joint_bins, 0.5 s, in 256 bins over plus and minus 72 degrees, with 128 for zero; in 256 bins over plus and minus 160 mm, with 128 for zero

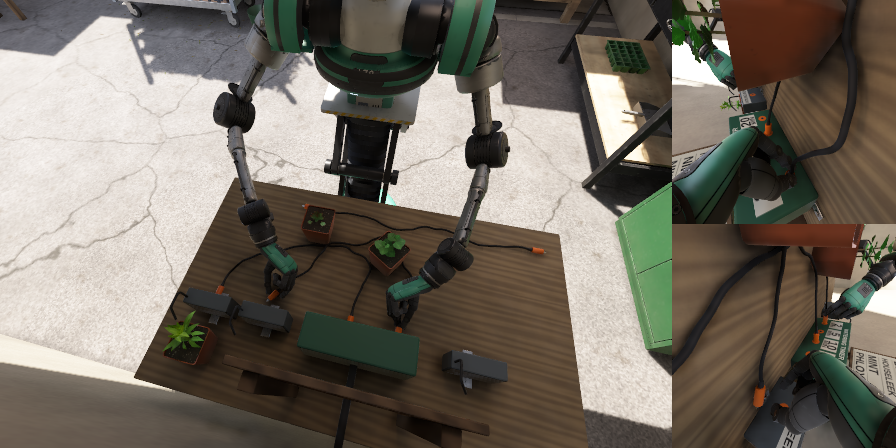R joints 32 35 -46 86 52 -35 -83, 590 -135 42, 77 -13 -62, 1 98 -19, 11, tips 15 29 124, 15 66 126, 7 43 74, -10 40 66, -22 39 60. L joints 20 27 -20 83 63 -44 -109, 599 194 47, 78 8 -62, -2 99 10, 0, tips 17 -36 125, 25 -52 126, 7 -45 62, -10 -43 56, -22 -42 51. Torso joints 342. Base. Camera 795 106 837, -48 -15 -86, -24 97 -3

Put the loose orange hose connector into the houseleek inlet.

114 120 142 132 96 131 162 47 128 125 128 128 131 128 128 128 128 128 128 128 128 128 128 128 128 128 127 129 127 127 59 126 155 132 125 96 132 127 129 137 128 130 135 128 130 133 128 128 128 128
